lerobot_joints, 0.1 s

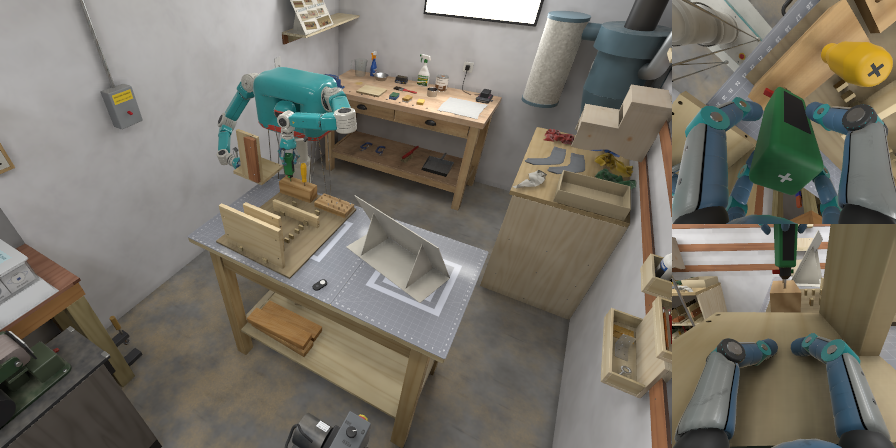R joints 12 38 -43 94 133 -50 32, 337 -81 1028, 3 100 -5, 69 -5 -72, 22, tips 0 -17 123, 18 0 123, 0 18 122, -18 0 123. L joints 81 60 -77 129 90 -81 -3, 346 184 1164, 3 -2 -100, -3 100 -2, 56, tips 0 35 122, 34 0 123, 0 -35 123, -34 0 123. Torso joints 654. Base. Camera 1670 1226 2123, -67 -39 -63, -50 86 0
{"right_j1.pos": 11.7, "right_j2.pos": 37.9, "right_j3.pos": -42.5, "right_j4.pos": 93.8, "right_j5.pos": 133.3, "right_j6.pos": -49.7, "right_j7.pos": 31.8, "right_grip.pos": 17, "right_thumb_x.pos": 0.0, "right_thumb_y.pos": -17.3, "right_thumb_z.pos": 122.9, "right_index_x.pos": 17.8, "right_index_y.pos": 0.0, "right_index_z.pos": 122.6, "right_middle_x.pos": 0.0, "right_middle_y.pos": 18.1, "right_middle_z.pos": 122.3, "right_ring_x.pos": -17.5, "right_ring_y.pos": 0.0, "right_ring_z.pos": 122.6, "left_j1.pos": 81.5, "left_j2.pos": 60.1, "left_j3.pos": -77.1, "left_j4.pos": 128.9, "left_j5.pos": 89.5, "left_j6.pos": -81.2, "left_j7.pos": -2.9, "left_grip.pos": 44, "left_thumb_x.pos": 0.0, "left_thumb_y.pos": 34.6, "left_thumb_z.pos": 122.5, "left_index_x.pos": 34.1, "left_index_y.pos": 0.0, "left_index_z.pos": 122.7, "left_middle_x.pos": 0.0, "left_middle_y.pos": -34.6, "left_middle_z.pos": 122.9, "left_ring_x.pos": -34.4, "left_ring_y.pos": 0.0, "left_ring_z.pos": 123.1, "t1.pos": 654.4, "forward.pos": 0.0, "left.pos": 0.0, "turn_left.pos": 0.0}

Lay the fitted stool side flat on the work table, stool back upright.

{"right_j1.pos": 11.3, "right_j2.pos": 37.5, "right_j3.pos": -42.1, "right_j4.pos": 93.6, "right_j5.pos": 133.8, "right_j6.pos": -50.2, "right_j7.pos": 30.8, "right_grip.pos": 5, "right_thumb_x.pos": 1.0, "right_thumb_y.pos": 13.6, "right_thumb_z.pos": 99.1, "right_index_x.pos": -24.2, "right_index_y.pos": -4.0, "right_index_z.pos": 77.6, "right_middle_x.pos": 2.0, "right_middle_y.pos": -18.9, "right_middle_z.pos": 92.3, "right_ring_x.pos": 22.5, "right_ring_y.pos": -5.0, "right_ring_z.pos": 84.6, "left_j1.pos": 85.7, "left_j2.pos": 61.6, "left_j3.pos": -73.3, "left_j4.pos": 129.0, "left_j5.pos": 96.5, "left_j6.pos": -84.3, "left_j7.pos": -4.8, "left_grip.pos": 44, "left_thumb_x.pos": 0.0, "left_thumb_y.pos": 34.7, "left_thumb_z.pos": 122.5, "left_index_x.pos": 33.7, "left_index_y.pos": 0.0, "left_index_z.pos": 122.7, "left_middle_x.pos": 0.0, "left_middle_y.pos": -34.3, "left_middle_z.pos": 122.6, "left_ring_x.pos": -34.2, "left_ring_y.pos": 0.0, "left_ring_z.pos": 122.9, "t1.pos": 654.6, "forward.pos": 0.0, "left.pos": 0.0, "turn_left.pos": 0.0}
